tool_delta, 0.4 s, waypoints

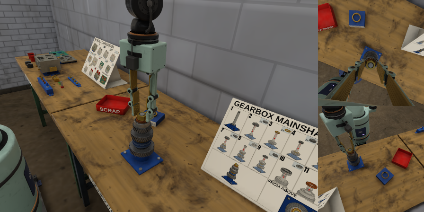R -39 354 575, 0 100 0, 83 0 -55, 49. Camera 578, 3 50 87, 100 -5 0

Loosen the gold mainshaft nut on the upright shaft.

R500500500500499577500
